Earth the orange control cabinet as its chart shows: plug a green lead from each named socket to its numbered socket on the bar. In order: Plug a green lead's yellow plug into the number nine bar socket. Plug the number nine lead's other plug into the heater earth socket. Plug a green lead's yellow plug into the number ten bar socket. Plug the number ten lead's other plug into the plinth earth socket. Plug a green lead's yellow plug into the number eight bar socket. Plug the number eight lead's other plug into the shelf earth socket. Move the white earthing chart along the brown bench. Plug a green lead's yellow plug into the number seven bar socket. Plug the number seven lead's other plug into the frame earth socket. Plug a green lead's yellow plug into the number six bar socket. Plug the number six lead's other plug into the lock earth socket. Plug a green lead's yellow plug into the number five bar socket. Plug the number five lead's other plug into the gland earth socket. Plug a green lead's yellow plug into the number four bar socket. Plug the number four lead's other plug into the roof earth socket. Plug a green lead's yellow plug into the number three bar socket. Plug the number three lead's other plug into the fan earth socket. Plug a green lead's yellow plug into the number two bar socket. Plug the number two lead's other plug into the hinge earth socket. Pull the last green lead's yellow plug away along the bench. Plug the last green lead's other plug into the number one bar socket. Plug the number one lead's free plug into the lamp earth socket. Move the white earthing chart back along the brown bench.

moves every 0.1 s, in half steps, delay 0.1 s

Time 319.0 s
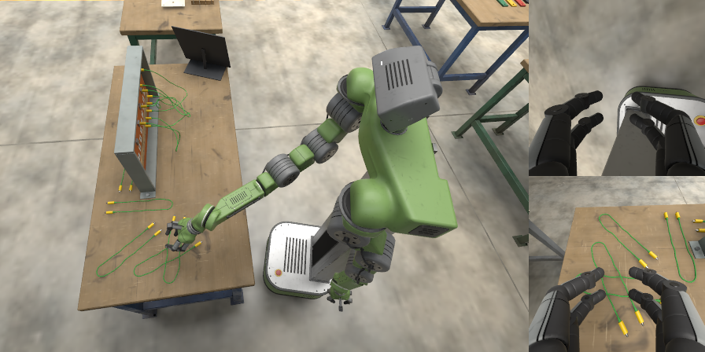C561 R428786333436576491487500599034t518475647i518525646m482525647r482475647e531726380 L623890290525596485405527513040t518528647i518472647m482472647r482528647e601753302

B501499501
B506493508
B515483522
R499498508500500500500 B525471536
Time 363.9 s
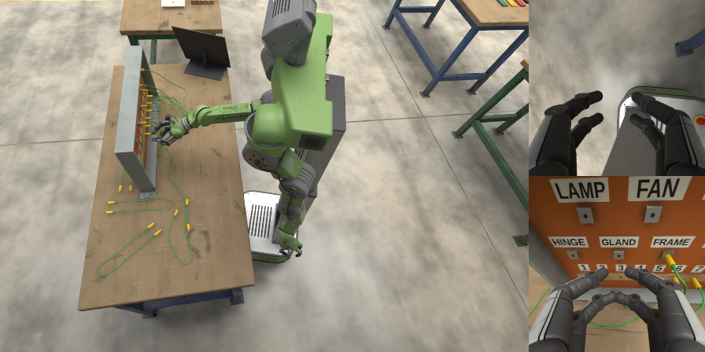C561 R395774449413547484482500598022t518481647i518519646m482504640r482493642e524739473 L565890349525596485405527512040t518528647i518472647m482472647r482528647e544753360

hold
hold
hold
hold
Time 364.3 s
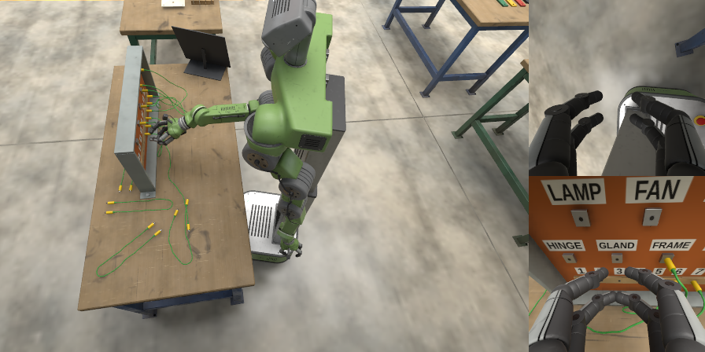C561 R394774449413547485483500599022t518481647i518519646m482504640r482493642e524739473 L565890349525596485405527512040t518528647i518472647m482472647r482528647e544753360

R498502500
R498504500
hold
hold
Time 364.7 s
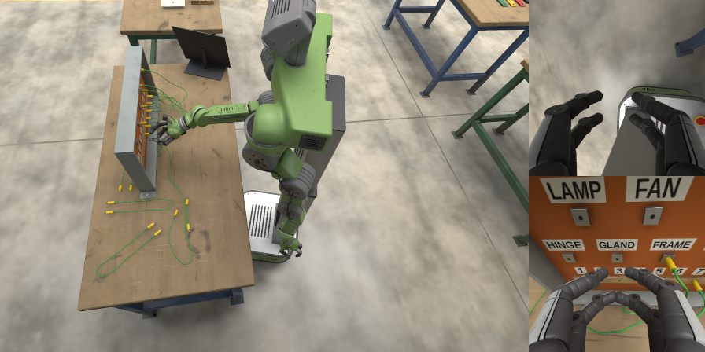C561 R394775449413547485483500599022t518481647i518519646m482504640r482493642e524739473 L565890349525596485405527512040t518528647i518472647m482472647r482528647e544753360

hold
R508498501t500495500i500505500m500520507r500484505
R517500504t500494500i500506500m500522507r500481505e517504504
R527500504r500483504e527510504
R535500505r500492501e533508508
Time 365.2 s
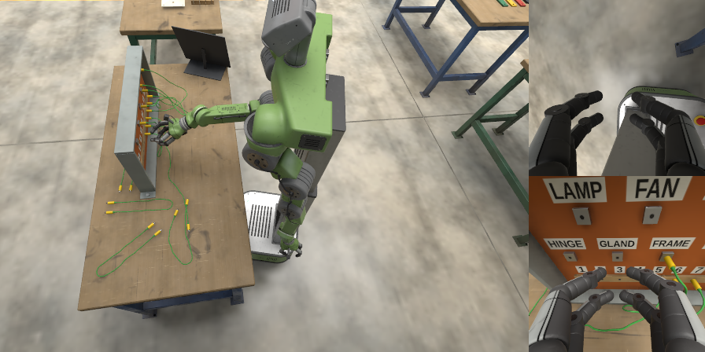C561 R396775449413547485483500599031t518476647i518523646m482520646r482479646e527740474 L565890349525596485405527512040t518528647i518472647m482472647r482528647e544753360

R539500507m500503500e540506509
R541500507
R535500505
R527500504
